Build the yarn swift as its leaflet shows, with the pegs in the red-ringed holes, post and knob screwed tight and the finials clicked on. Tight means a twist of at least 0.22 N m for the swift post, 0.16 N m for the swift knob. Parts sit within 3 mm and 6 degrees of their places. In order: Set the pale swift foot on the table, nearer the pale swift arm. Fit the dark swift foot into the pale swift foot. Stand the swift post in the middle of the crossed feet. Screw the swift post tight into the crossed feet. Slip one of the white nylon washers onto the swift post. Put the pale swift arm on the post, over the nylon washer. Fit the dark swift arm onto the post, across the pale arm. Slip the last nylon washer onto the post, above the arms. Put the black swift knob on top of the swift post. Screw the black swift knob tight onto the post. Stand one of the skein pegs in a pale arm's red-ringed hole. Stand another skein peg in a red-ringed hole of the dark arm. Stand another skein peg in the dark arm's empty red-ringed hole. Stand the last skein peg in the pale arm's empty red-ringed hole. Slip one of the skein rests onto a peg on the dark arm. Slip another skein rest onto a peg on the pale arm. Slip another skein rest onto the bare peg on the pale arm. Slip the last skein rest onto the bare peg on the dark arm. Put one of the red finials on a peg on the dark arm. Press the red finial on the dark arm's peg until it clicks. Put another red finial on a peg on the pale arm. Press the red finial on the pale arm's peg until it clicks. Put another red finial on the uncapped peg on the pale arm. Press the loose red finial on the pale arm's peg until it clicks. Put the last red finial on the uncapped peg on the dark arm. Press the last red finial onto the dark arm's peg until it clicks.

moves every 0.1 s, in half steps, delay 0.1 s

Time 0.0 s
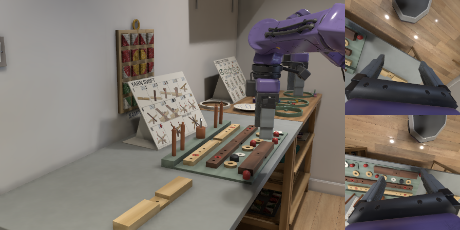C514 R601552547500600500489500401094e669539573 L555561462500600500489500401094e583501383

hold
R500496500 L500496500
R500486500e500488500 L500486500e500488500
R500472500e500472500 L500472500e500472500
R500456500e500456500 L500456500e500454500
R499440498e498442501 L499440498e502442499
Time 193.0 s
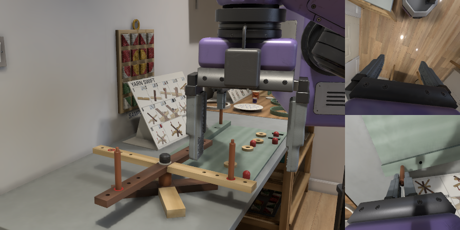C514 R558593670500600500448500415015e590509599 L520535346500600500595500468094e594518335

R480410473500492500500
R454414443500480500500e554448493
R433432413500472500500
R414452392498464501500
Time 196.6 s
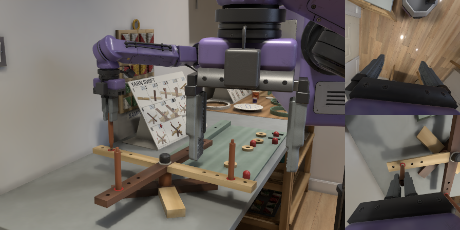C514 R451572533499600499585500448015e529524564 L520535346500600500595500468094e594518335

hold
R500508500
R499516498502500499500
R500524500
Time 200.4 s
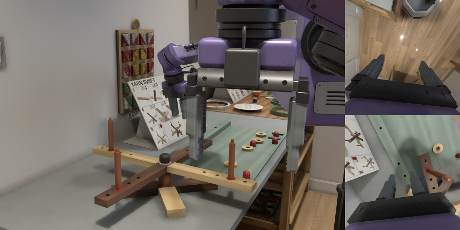C514 R513579571518597519571501430057e579512598 L520535346500600500595500468094e594518335

R642536586513516486500
R639536584511516486500
R639538582510514485500e591444492
R639540582510514485500e582438489
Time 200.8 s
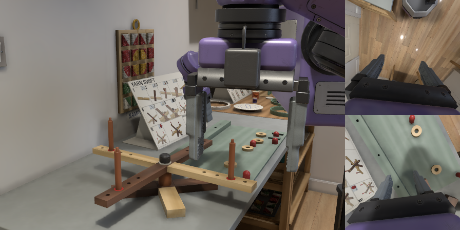C514 R534585583526594523565500424057e596504598 L520535346500600500595500468094e594518335

R638542581510514485500e573442485
R637542583511514486500
R634544582511514486500
R634546582511514486500
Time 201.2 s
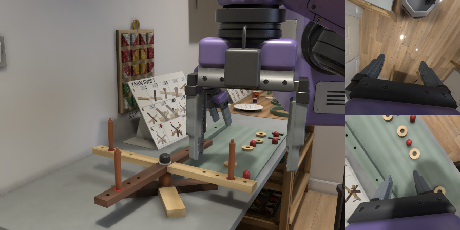C514 R554591595535590525560500420057e606496596 L520535346500600500595500468094e594518335

R636548579511514486500
R636550579511514486500
R633550578511514486500
R629550577508514485500
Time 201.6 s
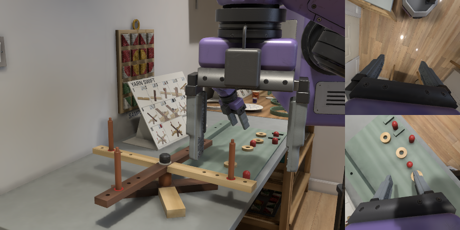C514 R572597605542587527554500416057e610493594 L520535346500600500595500468094e594518335

R608544564507512488500
R584534551505508490500
R553520530
R528510517
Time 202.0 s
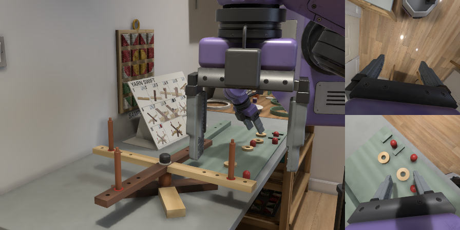C514 R590605616550583527548499412057e612492593 L520535346500600500595500468094e594518335

hold
hold
hold
hold
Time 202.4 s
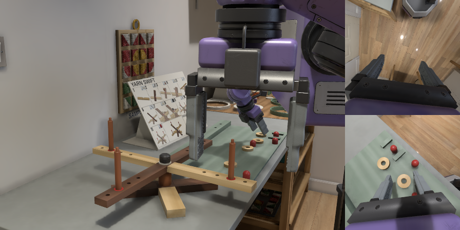C514 R593606618550582527548500412057e612492593 L520535346500600500595500468094e594518335

R498520501
R498538501
R498556501
R498560501
R498546501
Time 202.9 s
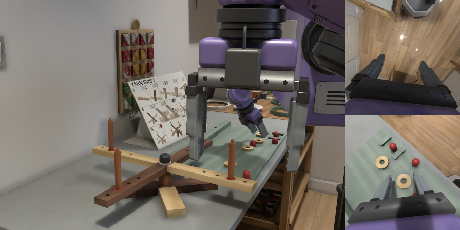C514 R593610618551582527548500412057e610494595 L520535346500600500595500468094e594518335

R500528500
hold
R499504498500500500460
R500500500500500500460
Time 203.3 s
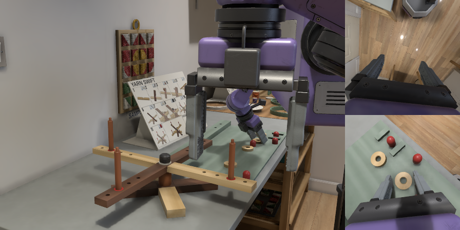C514 R592616618550582527548500412057e606498596 L520535346500600500595500468094e594518335

R500500500500500500490
R500500500500500500490
R500500500500500500490
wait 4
R498482499
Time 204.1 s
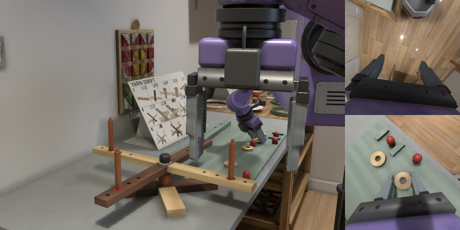C514 R592616618551582527548500412044e606498596 L520535346500600500595500468094e594518335

R491462496500498500500e517476493
R463438488500492500500e516468491
R433424476500484500500e512472492
R403418466500476500500
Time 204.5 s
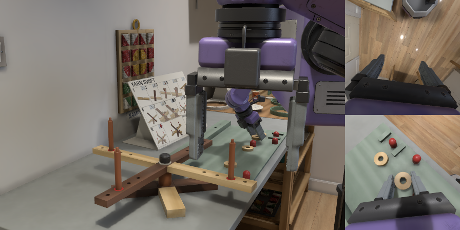C514 R589609616549582529551500414044e608494595 L520535346500600500595500468094e594518335

R384420459500472500500
R374422455500468500500
R370426455502468499500
R368426453502466499500
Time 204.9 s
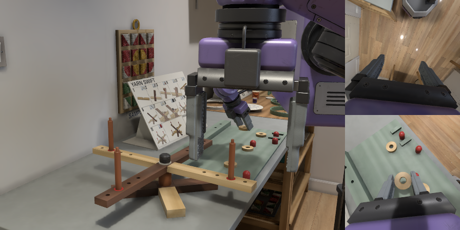C514 R571597610544582536563500422044e608494595 L520535346500600500595500468094e594518335

R366428454502466499500
R363428452500466500500
R363432450500466500500
R364434448500466500500
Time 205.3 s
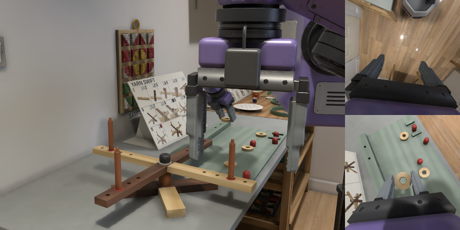C514 R551587604538582543575500434044e601500597 L520535346500600500595500468094e594518335

R368436441500464500500
R384436423500464500500
R404438401500464500500
R432440380500466500500
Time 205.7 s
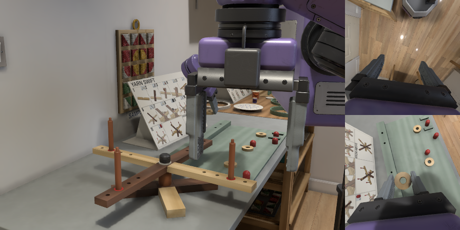C514 R535578596531582548585500447044e593505599 L520535346500600500595500468094e594518335

R453444366500466500500
R467446360500468500500
R474448355500468500500
R476454353500468500500
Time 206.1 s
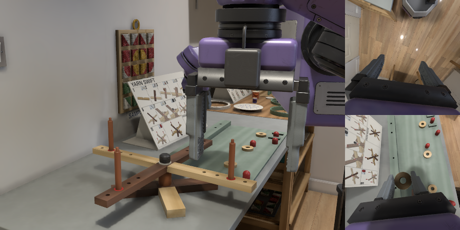C514 R527570577522582553592500462044e582511598 L520535346500600500595500468094e594518335

R478462359500468500500
R482482382500474500500
R489500412502480499500e410480470
R494508445e442484479
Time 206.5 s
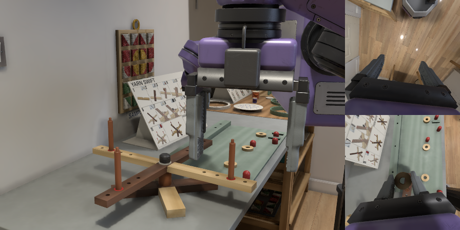C514 R524565557513582556597500476044e566511595 L520535346500600500595500468094e594518335

hold
hold
hold
hold
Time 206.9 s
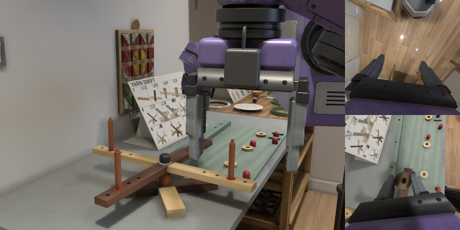C514 R523566552512582556598500480044e558509592 L520535346500600500595500468094e594518335

hold
R502512499
R502524499
R504542499e500520500
R502556499e497524497
R502578499e494530493
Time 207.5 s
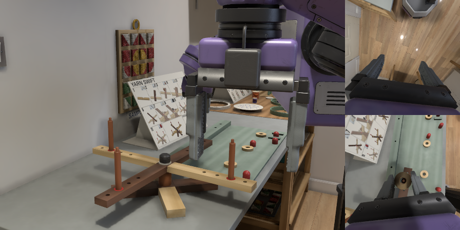C514 R523569552512582557598500480044e558511592 L520535346500600500595500468094e594518335

R499598498e489534491
R500612500
R500616500
R502600499
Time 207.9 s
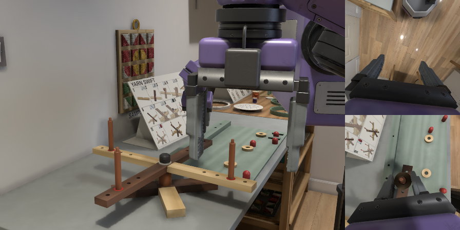C514 R523581551512581557598500479044e557515591 L520535346500600500595500468094e594518335

R502576499
R501546498
hold
hold
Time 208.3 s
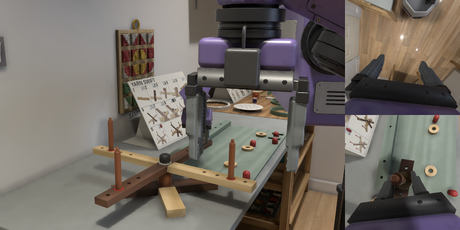C514 R524594551512582557598500480044e556521589 L520535346500600500595500468094e594518335

R500502500498500501500
hold
hold
hold
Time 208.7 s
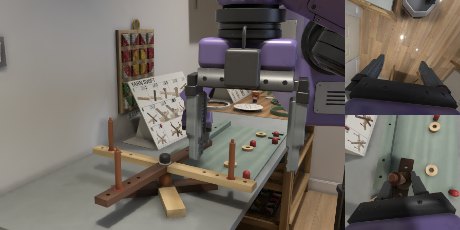C514 R524596551512582556598500480044e556522589 L520535346500600500595500468094e594518335

R500500500500500500512
hold
hold
hold
